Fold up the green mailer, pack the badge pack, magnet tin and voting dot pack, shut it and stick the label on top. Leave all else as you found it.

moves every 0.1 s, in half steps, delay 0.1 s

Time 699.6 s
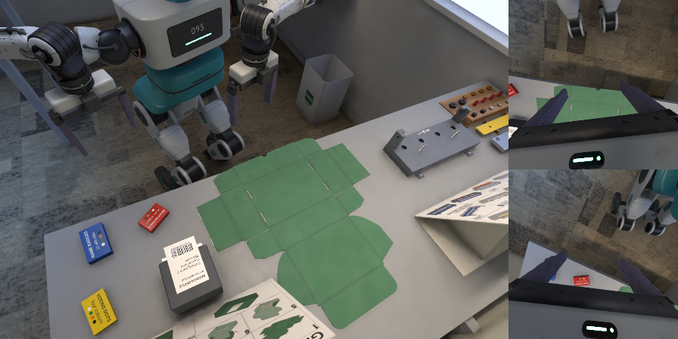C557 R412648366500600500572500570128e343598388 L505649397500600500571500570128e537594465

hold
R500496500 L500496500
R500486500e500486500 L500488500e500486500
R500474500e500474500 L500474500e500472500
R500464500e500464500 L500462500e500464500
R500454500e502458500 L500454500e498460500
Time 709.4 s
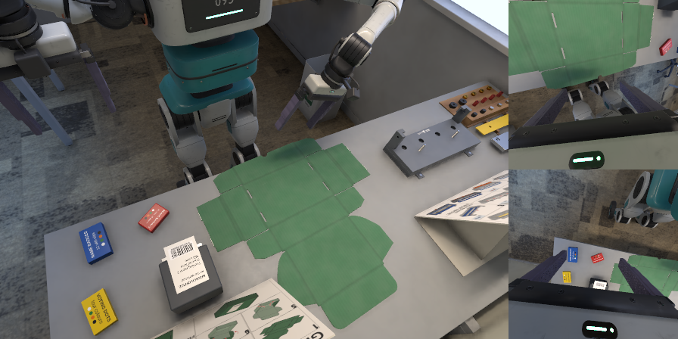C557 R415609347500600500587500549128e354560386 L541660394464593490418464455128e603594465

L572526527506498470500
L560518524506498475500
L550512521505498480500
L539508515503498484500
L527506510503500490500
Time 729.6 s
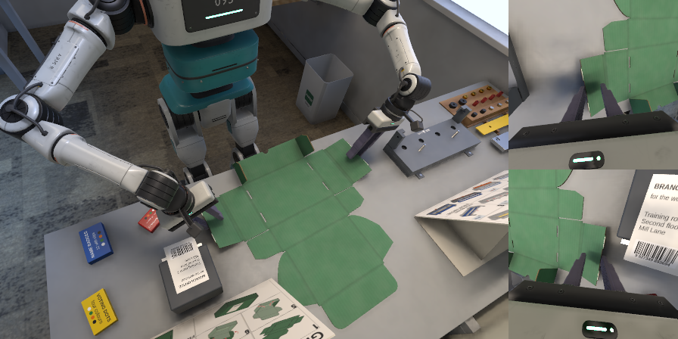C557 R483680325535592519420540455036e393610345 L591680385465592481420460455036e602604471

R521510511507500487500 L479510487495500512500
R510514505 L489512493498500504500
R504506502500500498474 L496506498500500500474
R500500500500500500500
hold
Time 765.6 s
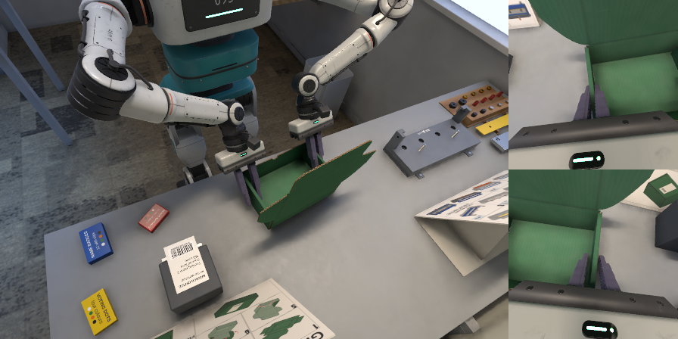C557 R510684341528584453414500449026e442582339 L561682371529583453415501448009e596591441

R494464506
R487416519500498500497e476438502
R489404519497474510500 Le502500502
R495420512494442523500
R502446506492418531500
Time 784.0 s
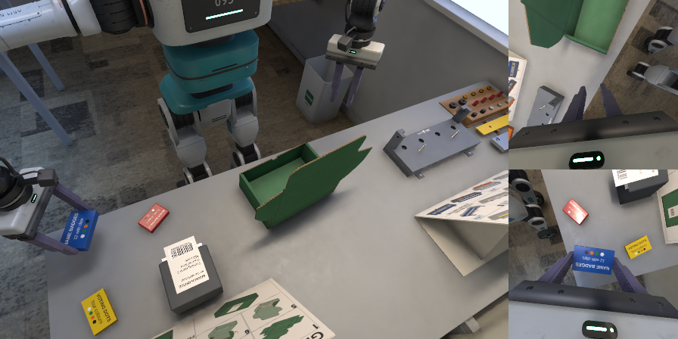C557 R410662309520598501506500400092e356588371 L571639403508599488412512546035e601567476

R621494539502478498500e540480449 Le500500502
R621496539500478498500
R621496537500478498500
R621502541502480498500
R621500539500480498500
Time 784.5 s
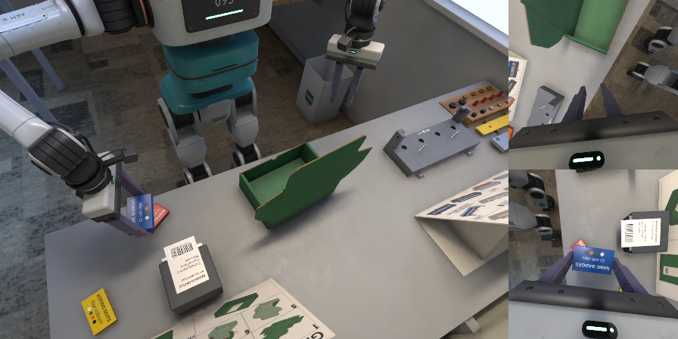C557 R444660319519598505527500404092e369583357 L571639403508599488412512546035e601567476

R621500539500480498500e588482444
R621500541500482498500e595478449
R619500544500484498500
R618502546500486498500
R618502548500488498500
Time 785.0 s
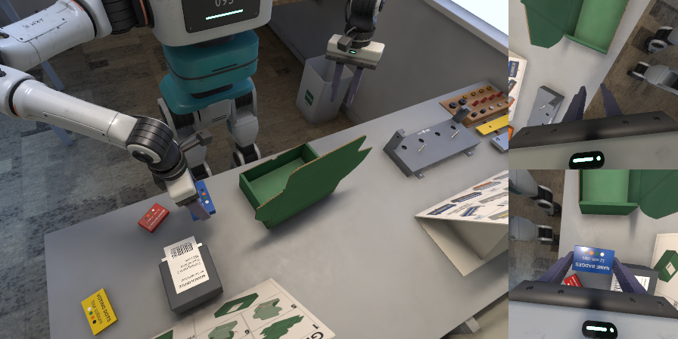C557 R480661332518598510545500410092e399578340 L571639403508599488412512546035e601567476

R618502548500490498500
R616504550500490500500
R616502552e616496498
R614504556500496498500e615494508
R614504558e609502516
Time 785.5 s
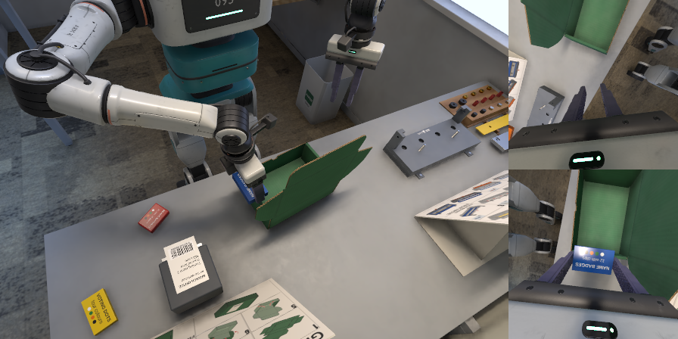C557 R509662344517598511552501414092e425578336 L571639402508599488412512546035e601567476

R612504558
R612504558
R610504556
R594502547
R571502537
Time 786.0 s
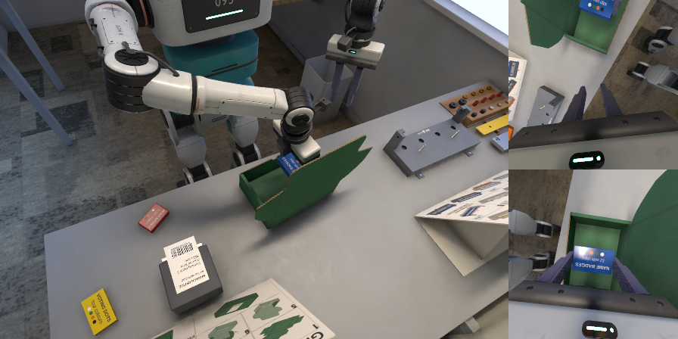C557 R543663361517598512553501415092e461582347 L571639403508599488412512546035e601567476

R537502517
R512500503
hold
hold
R498538498
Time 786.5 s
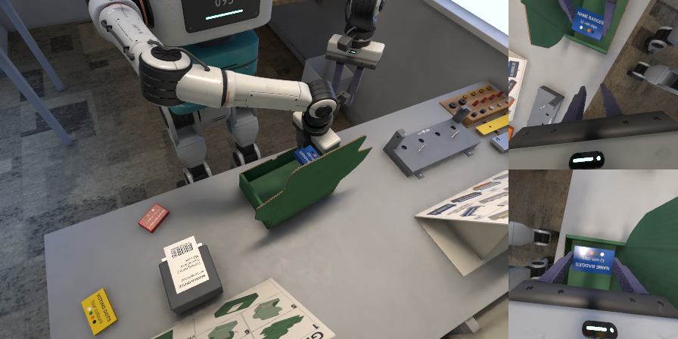C557 R550663365518598511552500415092e465583350 L571639402508599488412512546035e601567476

R496576498
R496592498
R496584498
R496564500
R498542498498500498514
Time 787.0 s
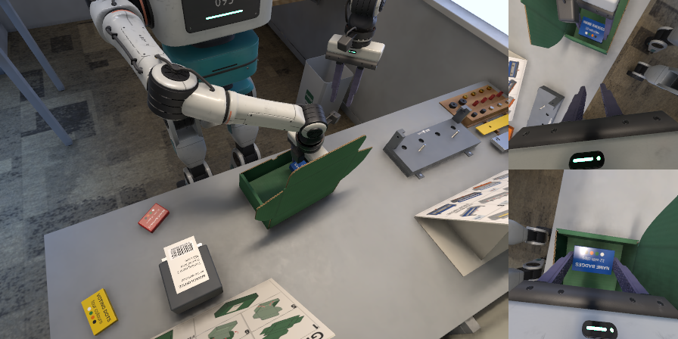C557 R549683365517598512552501415092e467594351 L571639403508599488412512546035e601567476

R500520498
R500506500
hold
hold
hold
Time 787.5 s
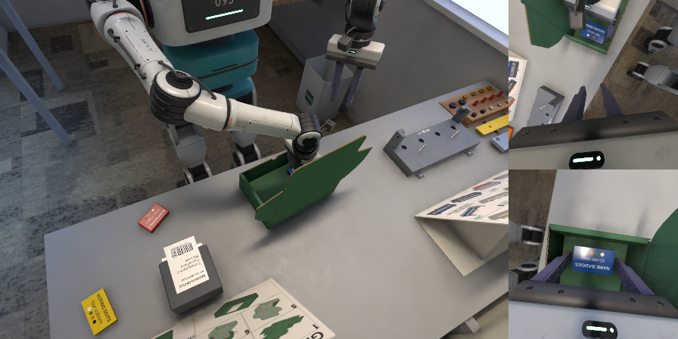C557 R549687365518598511552500415106e467596351 L571639403508599488412512546035e601567476

R500448500
R498398498
R483384491500502502500
R463400483500506502497e462432477
R435432465500510502500e435444467
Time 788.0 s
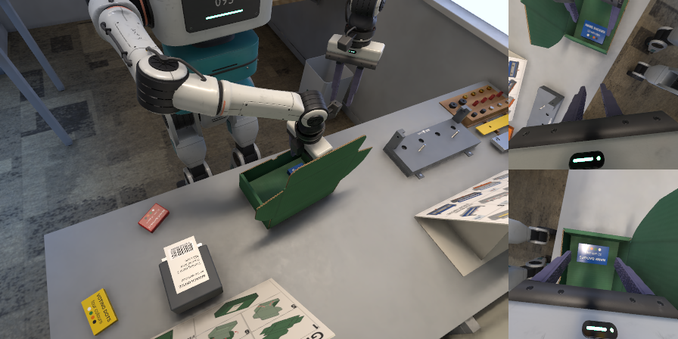C557 R547667363518598510551499414106e463586348 L571639403508599488412512546035e601567476

R408464452502514504500e413464460
R396486445502516506500
R394496443502516506500
R394502443500516504500
R392504446500516504497
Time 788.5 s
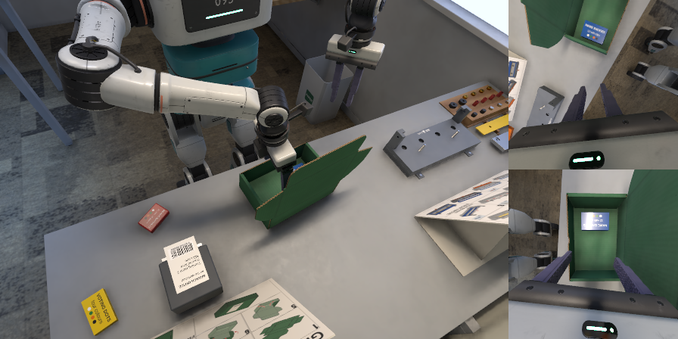C557 R518660348517598508538501407103e434576338 L571639403507599488412512546035e601567477

R392504446500518506500
R392504448500520506500e404494499
R390504454500524506500e406490507
R389506458501528508500
R387508464501536510500
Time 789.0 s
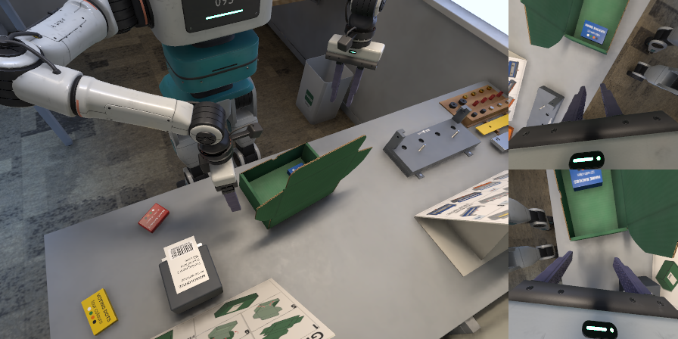C557 R488661335514599505517502401100e406574338 L571639403507599488412512546035e601567477

R384510472501542510500
R382512480501546510500
R382512482501548512500
R383512484501550512500e421506540
R385512486499550512500
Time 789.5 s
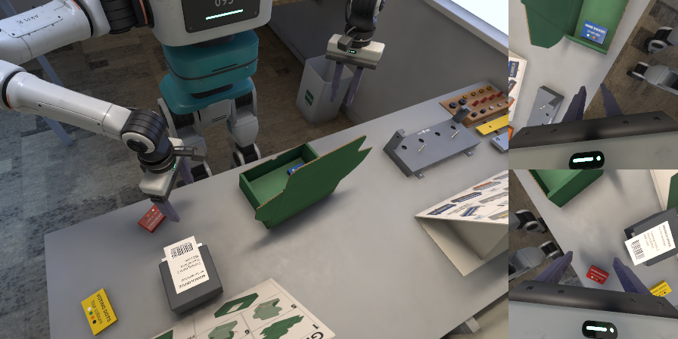C557 R459664330507600501477503403100e386577345 L571639403507599488412512546035e601567477

R403508489499542512500
R425508491501532510500
R460504495500518506500
R488502499
hold
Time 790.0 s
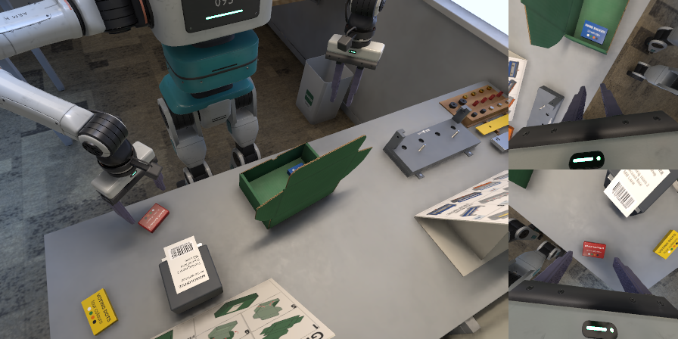C557 R439666328501600500449500414100e371580355 L571639403508599488412512546035e601567477

hold
R500562498500500500500
R500620498
R498614500
R500572500500502500460
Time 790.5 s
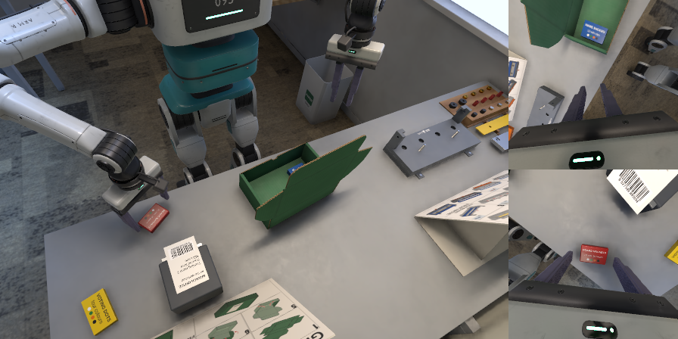C557 R439682328500600500450500414100e374583352 L571639402508599488412512546035e601567476

R500534500500502498460
R500512500498500498460
R500502500
R500500502500500500460
R500500500502500500460
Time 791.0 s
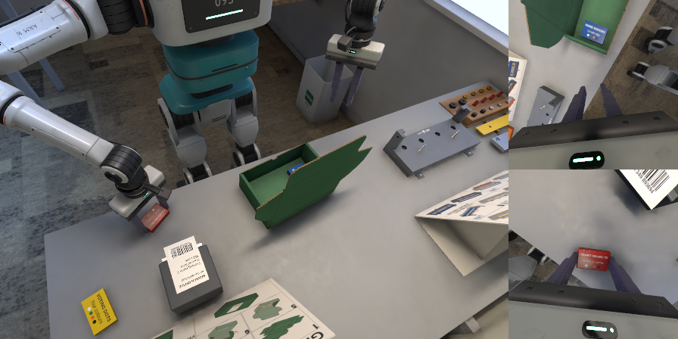C557 R439688328500600499449500414074e377586350 L571639403508599488412512546035e601567476

R500490500500500500490
R500444500500500500490
R506396500500496500490
R528384504500482500500
R555396508500466502500
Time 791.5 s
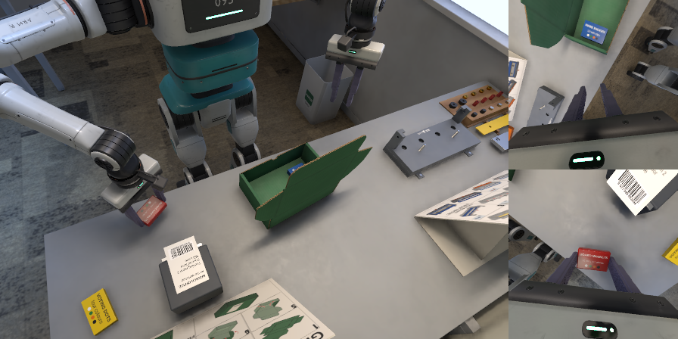C557 R442671328501600499454500411074e373582353 L571639403508599488412512546035e601567476

R589430510500444502500
R615464514502428500500
R628486517502422500500e615474448
R630496517500424500500
R628500523498434498500
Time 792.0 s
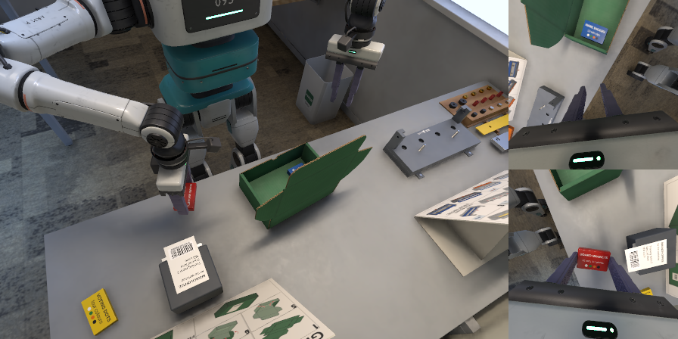C557 R468660331499600501510501400074e393575342 L571639402508599488412512546035e601567476

R626504529500444496500
R625504535500456498500
R623506541500470498500e618504500
R620506548498482498500e615504510
R618508552498492498500e614508520
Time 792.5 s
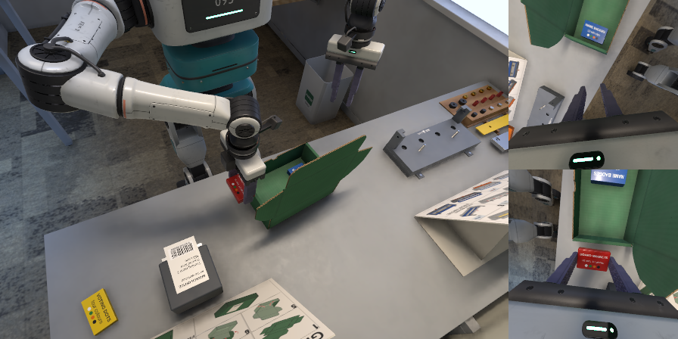C557 R503662341499600501551501414074e427576337 L571639402508599488412512546035e601567476

R616508556e612510530
R612508554e607512538
R597506545
R575504535
R539502519
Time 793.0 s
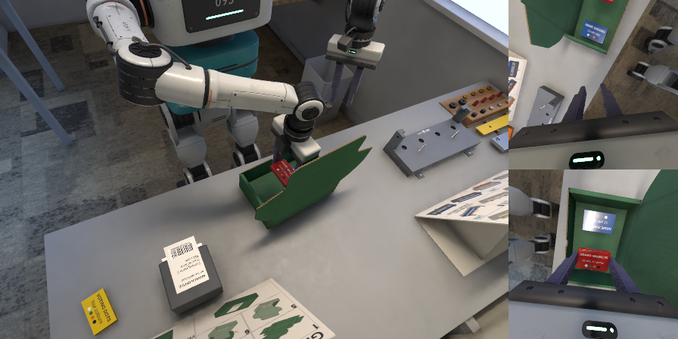C557 R532664355499600500553501415074e458579346 L571639403508599488412512546035e601567476

R512500503
R500500496
hold
hold
hold
R500538498
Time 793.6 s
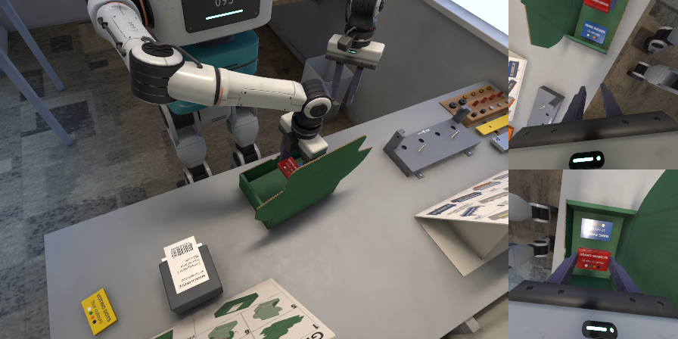C557 R535664356500600500552500415074e462580348 L571639403508599488412512546035e601567476

R500576498
R500590500500498500500
R500584502
R500566502500500498500
R500542500500500498512
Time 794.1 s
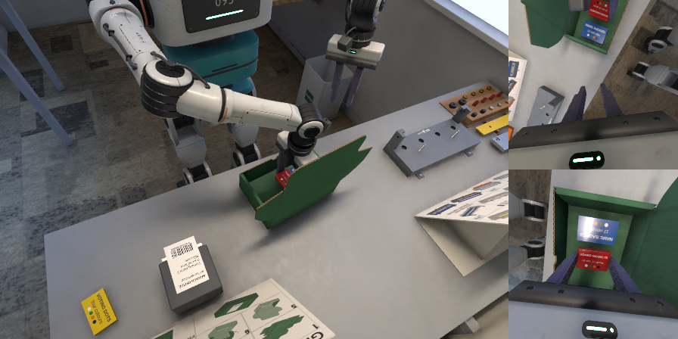C557 R535684356499600500553501415074e465592349 L571639403508599488412512546035e601567476

R500520498
hold
R500500500
hold
hold
R500448500
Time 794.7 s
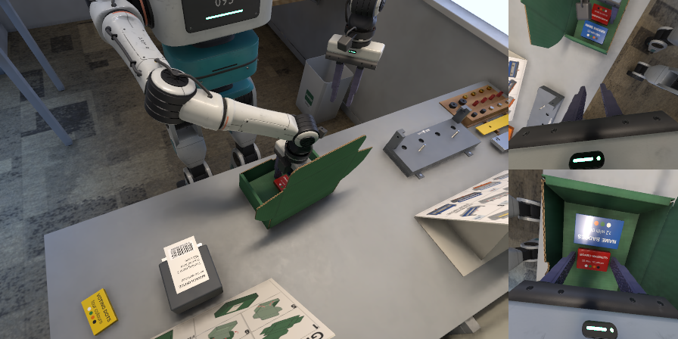C557 R535688356500600500553500415086e465594350 L571639403508599488412512546035e601567476

R498396498
R485380493
R467396484500500502508
R435430467498498504500
R406464453498498504514
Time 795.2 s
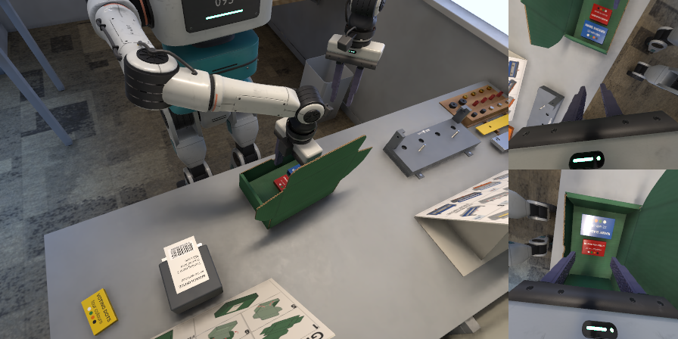C557 R530663353500600499553499415086e455578344 L571639403508599488412512546035e601567477

R392486446498498504500e407474467
R390498444498498506504
R392504444498498506500
R391506440498498506503
R395506433498498506500
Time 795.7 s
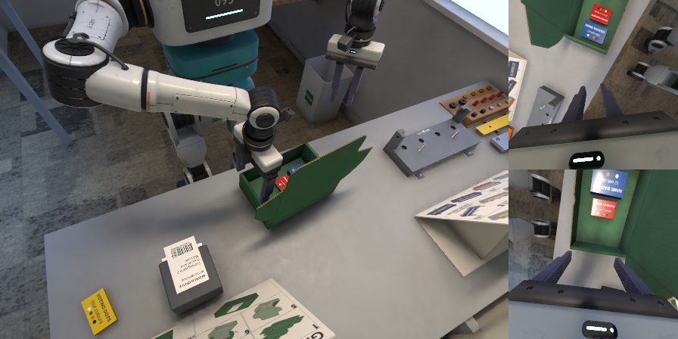C557 R504660340497600497555499416104e433574338 L571639403507599488412512546035e601567477

R401504431498498506500
R405506427496498506500
R406506422496498504500e428498507
R408506418496498504500
R410506418496498506500
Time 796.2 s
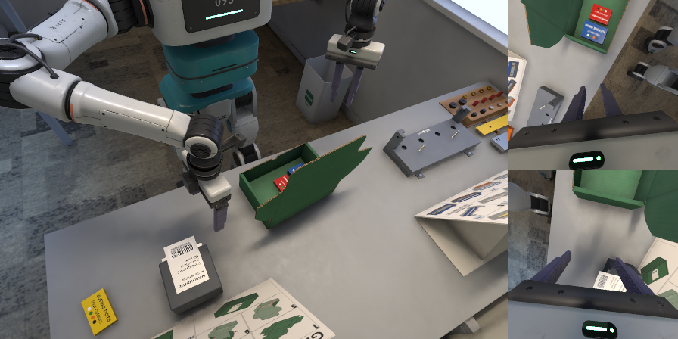C557 R474662319493600494557499418107e406575338 L571639403507599488412512546035e601567477

R410506418496498506500
R412506416496498506500
R412506416496498506500
R412508416496498504500
R412508416496496504500e478504508
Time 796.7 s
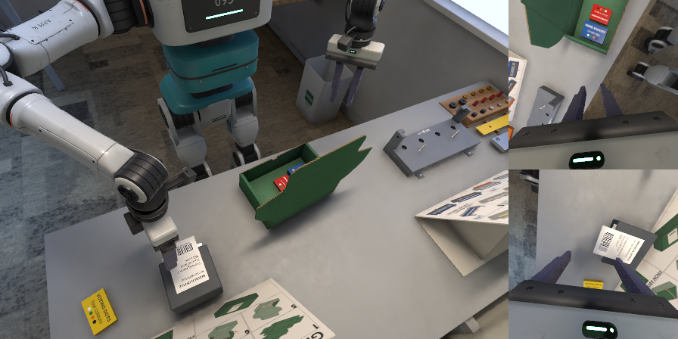C557 R452663298489599492559500419107e396578340 L571639403508599488412512546035e601567477

R414506416494496506500
R414504416
R414506420496498504500
R427504431496498504500
R446504446496498504500
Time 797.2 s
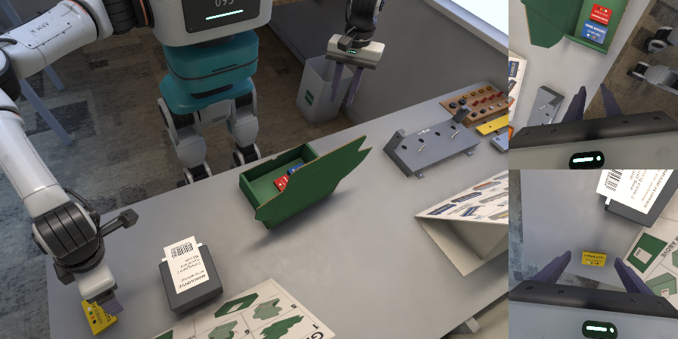C557 R427665276486598489561500420107e393581341 L571639403508599488412512546035e601567477

R474502470
R493500490 L500500500
hold
hold
hold
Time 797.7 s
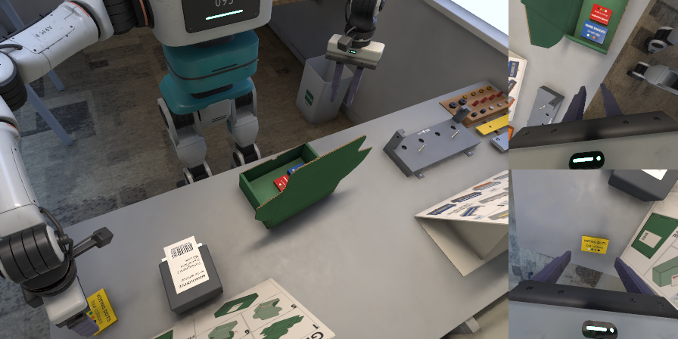C557 R420666268484598488561500421107e395582341 L571639403508599488412512546035e601567476

R502560498
R500616498
R500612500
R500572500498500500460
R502534502498500500460
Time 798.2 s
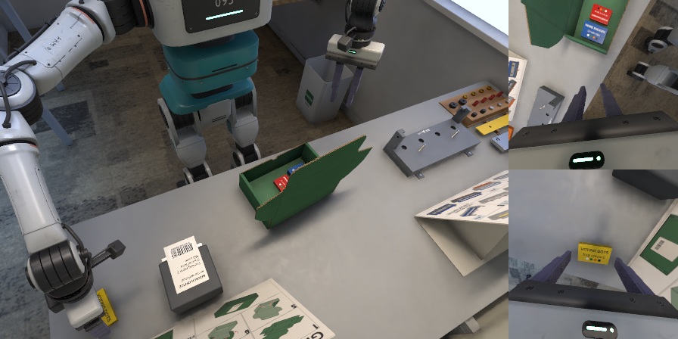C557 R420683268484598488561501421107e399591339 L571639402508599488412512546035e601567476

R500510502500500500460
hold
R500500500
R500500500500500500460
R500500500500500500490
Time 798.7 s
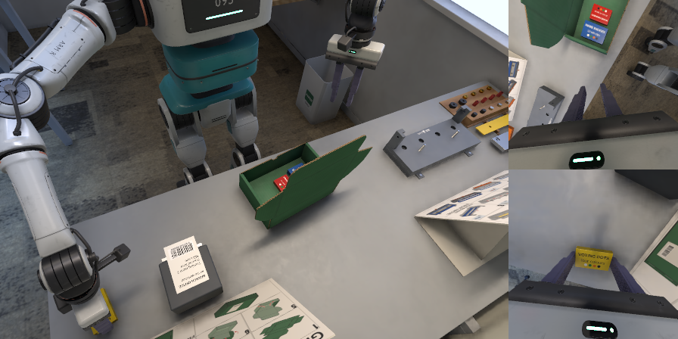C557 R420688268484598488561500421083e400593339 L571639402508599488412512546035e601567476

R500500500500500500490
R500490500500500500490
R500446500e486464503
R504400504
R526390524
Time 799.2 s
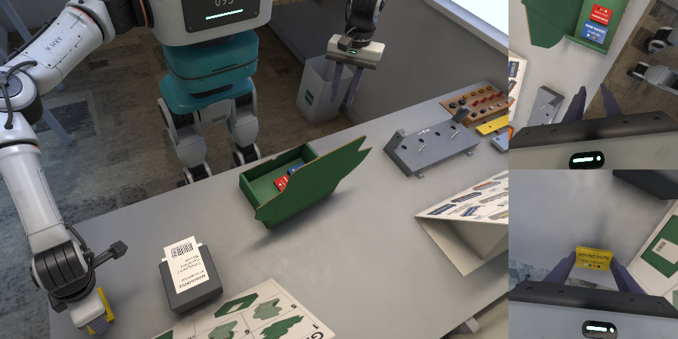C557 R420676268484598487561500421082e397586340 L571639402508599488412512546035e601567476

R550410549500502500500
R569438567500504502500
R584464580502504500500
R592482588502504500500
R595492589502504500500e529482492
